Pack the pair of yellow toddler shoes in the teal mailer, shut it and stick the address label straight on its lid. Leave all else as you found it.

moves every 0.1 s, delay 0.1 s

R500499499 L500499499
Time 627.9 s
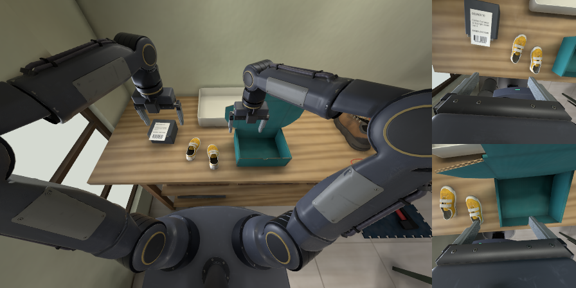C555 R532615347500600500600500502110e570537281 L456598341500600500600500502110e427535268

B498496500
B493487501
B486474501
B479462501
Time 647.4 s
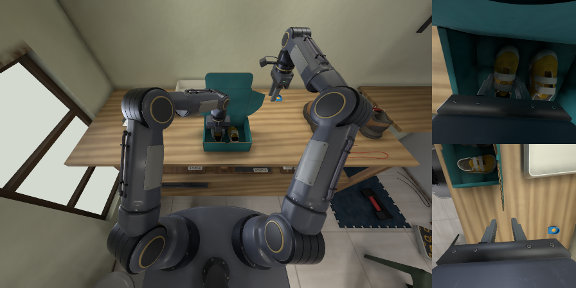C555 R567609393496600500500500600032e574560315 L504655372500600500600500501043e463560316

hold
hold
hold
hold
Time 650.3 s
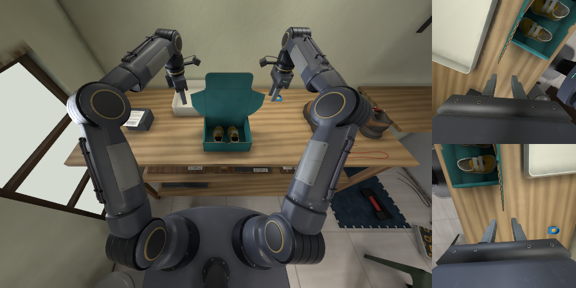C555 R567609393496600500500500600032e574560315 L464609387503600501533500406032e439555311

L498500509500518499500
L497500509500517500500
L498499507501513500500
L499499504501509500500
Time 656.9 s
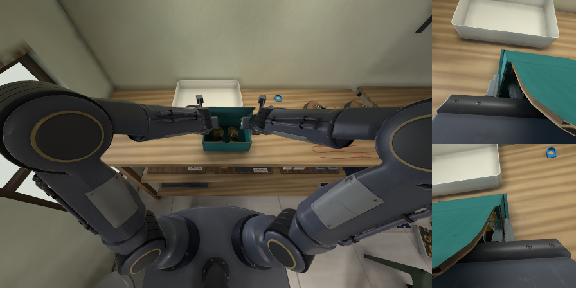C555 R541628368500577564600502498002e567534275 L490628368500577564600498503020e453535280

L498481483500500500503
L497474478498500497500
L495473478495500494500
L494481486492500490500
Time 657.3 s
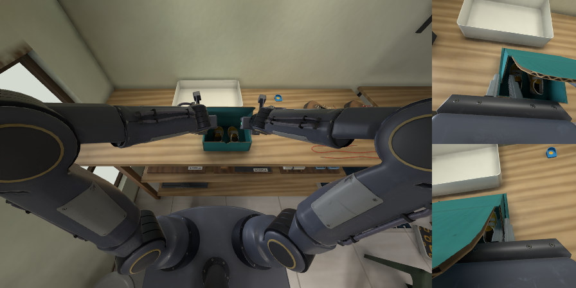C555 R541628368500577564600502498002e567534275 L489619360502578563600495503020e446533274

L495491495490500487504
L495494499489500486500
L495494499489500486500
L495494498489501485500
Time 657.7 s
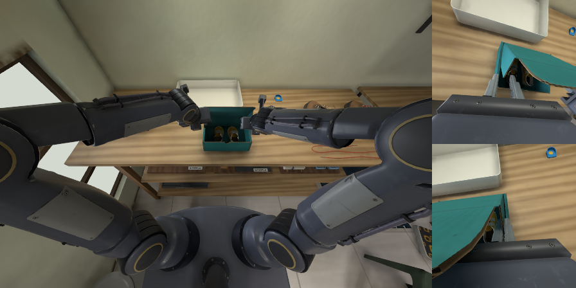C555 R541628368500577564600502498002e567534275 L486615358518585550597477506024e436534270

L495494497489501485500
L495493498488500485500
L495492498488500485503
L495493498489501485500
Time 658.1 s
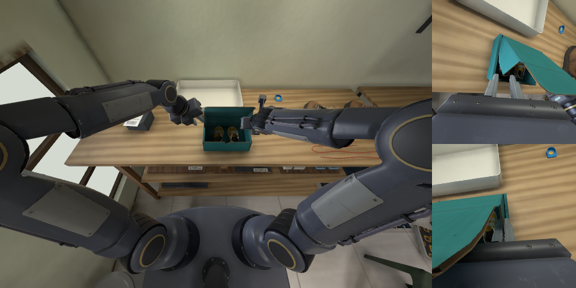C555 R541628368500577564600502498002e568534275 L484613358537586535589457511024e430535271

L495492498489501485500
L496493499489500486500
L497493499489500485500
L498493499489500485500
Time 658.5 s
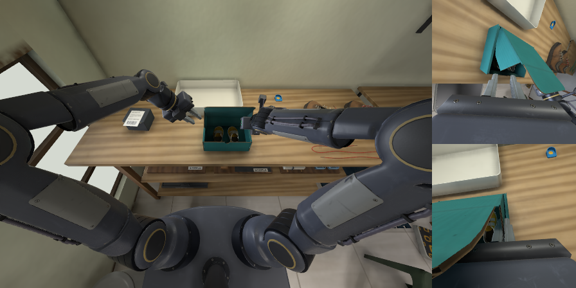C555 R541628368500577564600502498002e568534275 L482609357556580521578440519027e427537273

L499494499489500485500
L500495499488501485500
L501494500489501485500
L502495500489500486500
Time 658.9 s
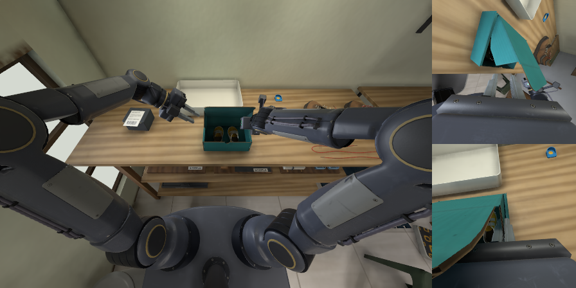C555 R541628368500577564600502498002e568534275 L481607357573568508563428530027e425539280

L503495500489500486500
L504495501489500485500
L504496501489500485500
L504495501489501485500
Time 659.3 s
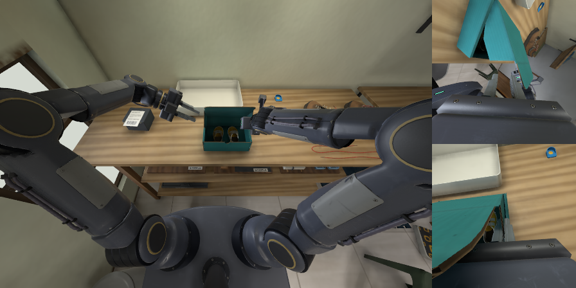C555 R541628368500577564600502498002e568534274 L483605358587550498546422543027e423543287

L503495501489501486500
L503495501488500486500
L503495501489500485500
L503494502489500485500
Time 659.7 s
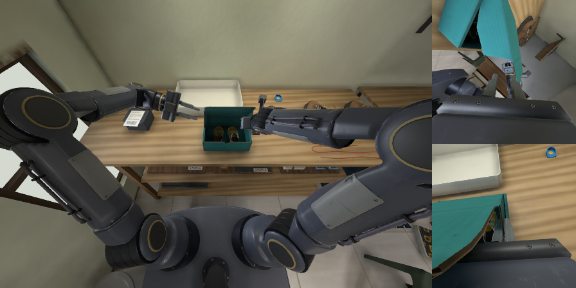C555 R541628368500577564600502498002e568534274 L484603359595529491529423556027e421548295

L503494502489500485500
L502494502489500485500
L501495502489500486500
L502495502489501486500
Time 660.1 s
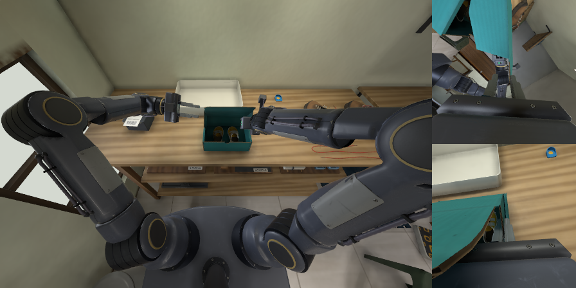C555 R541628368500577564600502497002e568534274 L485601360599505488512429569027e418554302

L503494502490501486496
L509494501492500490500
L516495498495500494492
L520496497498500497500
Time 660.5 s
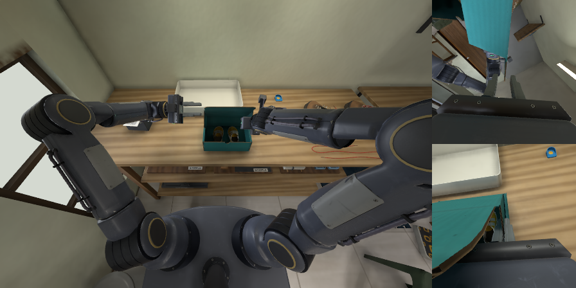C555 R541628368500577564600502497002e568534274 L488598361598486487501438578027e416560307

R500500499501500500518 L519496497500500499492
L512497497500500500492
L505498498500500500493
R500499500 L501499499500500500495
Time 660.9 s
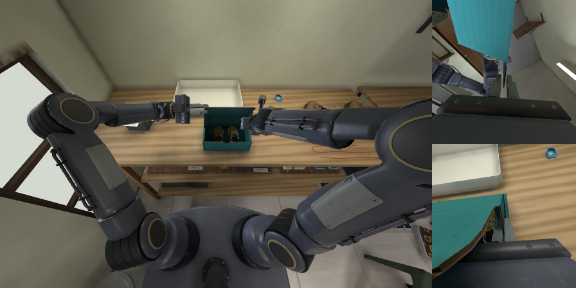C555 R541628367500576565600502498004e567534274 L494597360598483488500439579007e418560308

L500499499500500500497
L500500499500500500497
hold
hold
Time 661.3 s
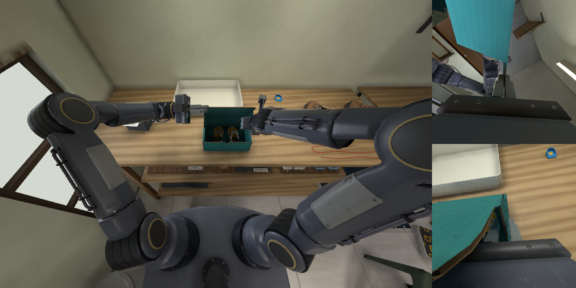C555 R541628368500576565600502498020e567534274 L494597361598483487500438579002e418560308

hold
R501491491 L500501498501500500500
R502480483499500500503 L500502497502499500500
R504470479498500500500 L500502496503499500500
R508466480495500500505 L500502497503500500500
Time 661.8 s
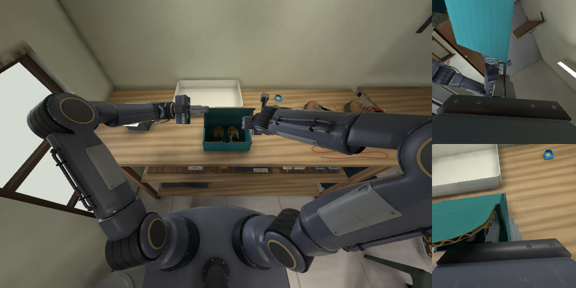C555 R542622363500577564600502497020e571534270 L494598360598484487499437577002e418560308

R516471497490499500500 L500502497503500500500
R522478515484499500504 L500503496503500500500
R518488526482499500500 L500503497503500500500
R511494530482499500506 L500502497503500500500
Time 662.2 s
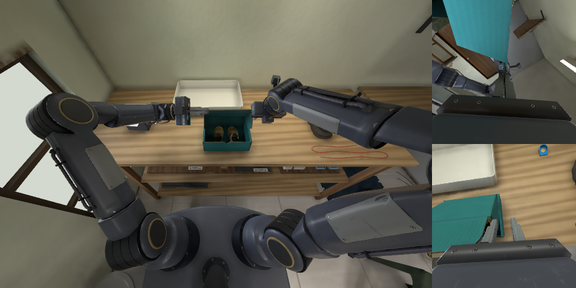C555 R549611365500587549600501498029e576534265 L494599359598485487500433574002e418560308

R504501533482499499500 L500502497504500500500
R498506535482499499506 L500503497504500500500
R493511537482499500500 L499503497503500500500
R490513539483499500509 L499503497503500500500
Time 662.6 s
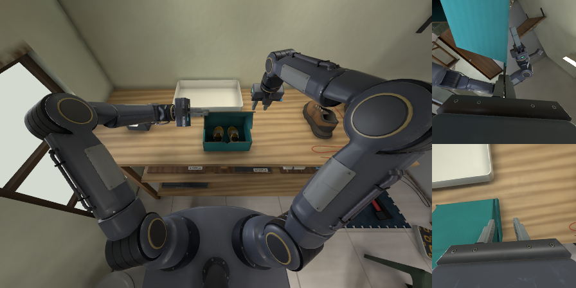C555 R550612380500597523600500499041e566538287 L495600358598485486499429571002e418559307

R485516536485500500500 L500504496505500500500
R479517532486500500516 L500505494507500500500
R471520526489499500500 L500508492511500500500
R464523518492500500516 L500511490515500500500
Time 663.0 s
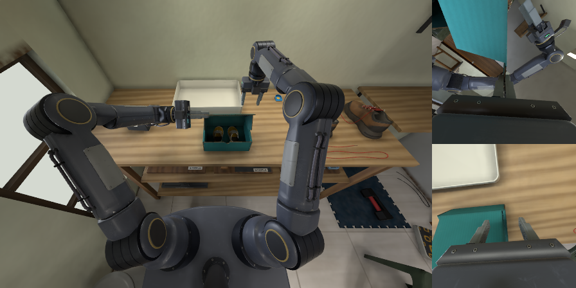C555 R542620395499600499600501500066e555555315 L495601355598487485499423564002e417559307

R458523510496500499500 L500513489517500500500
R454525504499500500510 L500514489518500500500
R459523500500500500500 L500514489518500500500
R467521498 L500514490519500500500
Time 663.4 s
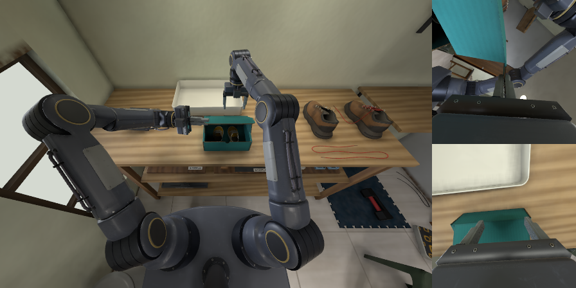C555 R523631399500600493600500500090e543570326 L495607351598491482500410544002e416560307

R478520497 L500514490519501500500
R491518497 L500514491518501500500
R498515495 L501515491519500500500
R500509493 L500515492519500500500
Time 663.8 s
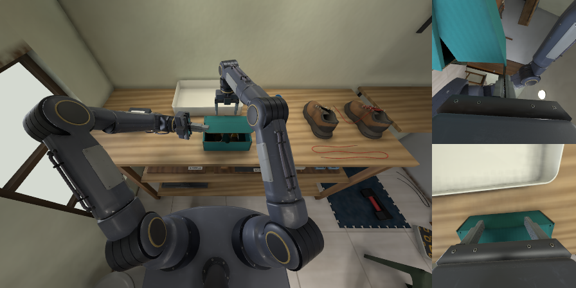C555 R515640398500600493600500501090e538574327 L495614347598496480500402518002e415561307

R501503494 L500511495519500500500
L500505500519500500500
L501501504519499500500
L501499505519499500500
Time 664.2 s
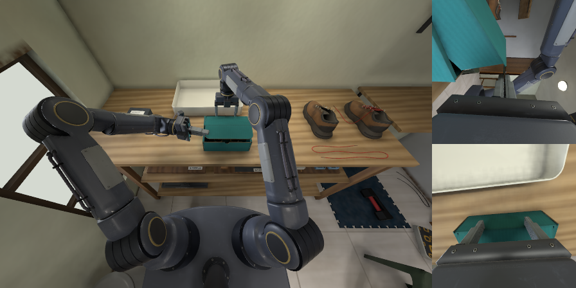C555 R515641396500600493600500500089e539572326 L494618346598502479500400491002e414562307

L501499506519499500500
L500499506519499499500e502498499
L500500505518499499500
L501500505518499500500
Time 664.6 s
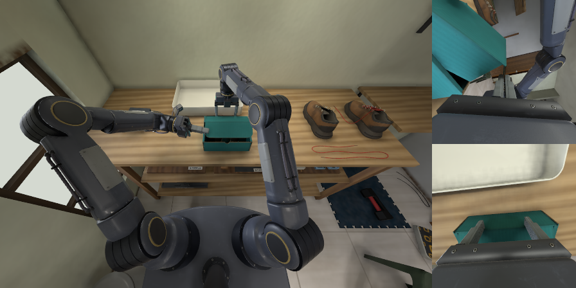C555 R515641396500600493600500500090e539572326 L494618349598508481500407464002e414561306

L501500506518500500500
L500500506519500500500
L500501506518500499500
L501500505517500499500
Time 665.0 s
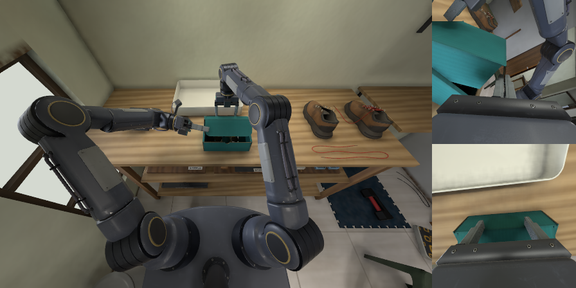C555 R515641396500600493600500500090e539572326 L494618352598513483500420440002e414560306

L501500504514499500500
L500499503511499500500
L500499501504500499500
L501497499496500499500
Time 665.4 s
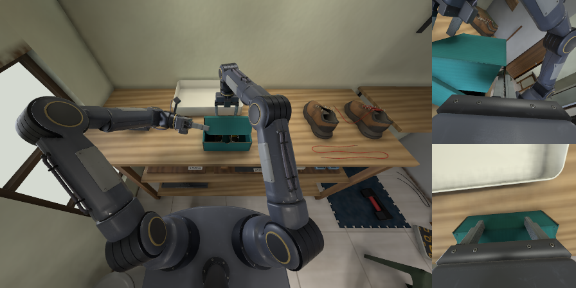C555 R515641396500600493600500501090e539572326 L494619354598516486501432427002e413560305

L501495497490500500500
L501494496486500500500
L501493496483500499500
L501493497483500499500
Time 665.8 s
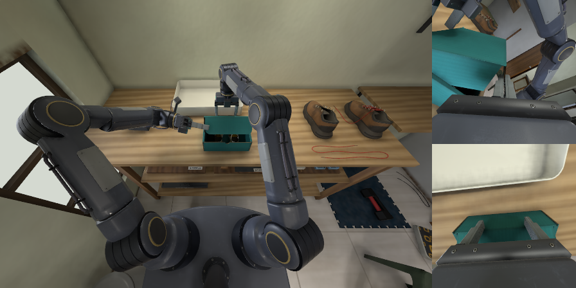C555 R515641396500600493600500501090e539572326 L495617353598513484501420440002e414560305

L500492497483500500500
L500492497483500500500
L501491498482500499500
L501492498482500499500
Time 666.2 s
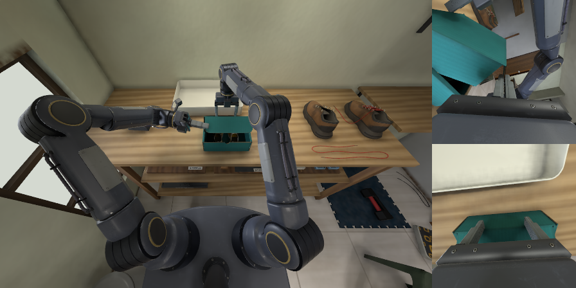C555 R515641396500600493600500501090e539572326 L494614352598508481501407464002e415560306

L501492498483500500500
L501492499484500500524
L501493499486500500500
L500495499490500500500
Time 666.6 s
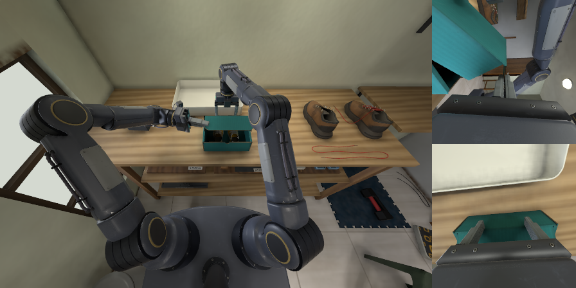C555 R515641396500600493600500501090e539572326 L495611352598503480500401489002e415560306

L500497499495500499500
L501499499498500499500
hold
hold
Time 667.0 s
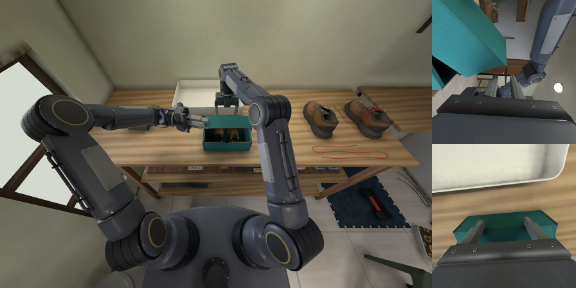C555 R515641396500600493600500501090e539572326 L495610352598500480500400497026e416560306

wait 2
L489499501
L478499503501500501503
L478497502506502504500
L486495498511504507506
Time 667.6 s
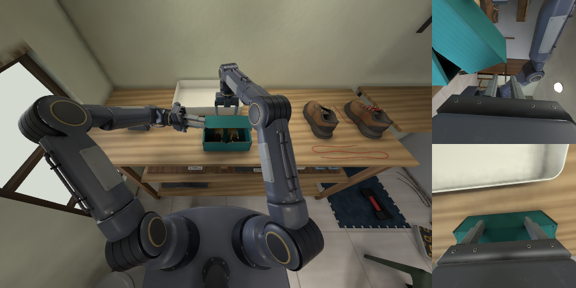C555 R515641396500600493600500501090e539572326 L490610353598501480500400496026e414560305

L494494496514506509500
L500493494515506509503
L501493494515506509500
L501494493515506510503
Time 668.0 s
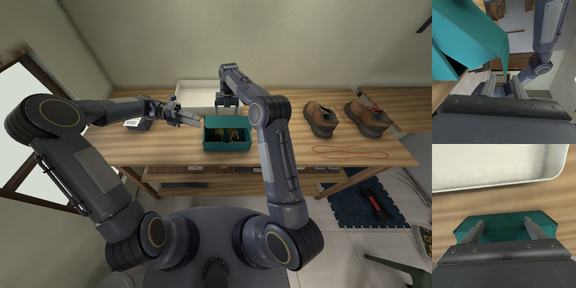C555 R515641396500600493600500501090e539572326 L486608352595517474511403477035e416556301

L501494494515506510500
L501494495515505509503
L500494495515505509500
L500493494515506509504
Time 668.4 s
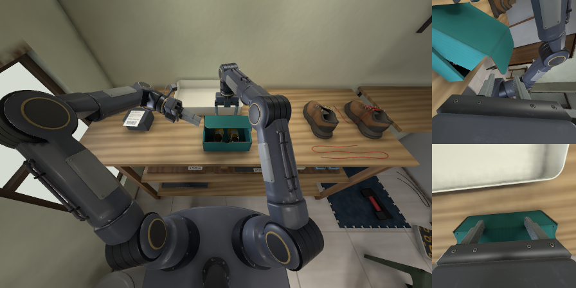C555 R515641396500600493600500501090e539572326 L486605349589537473522414455041e418550296

L500493495515506510500
L501494496515506510503
L502494496515506509500
L503494497515506509500
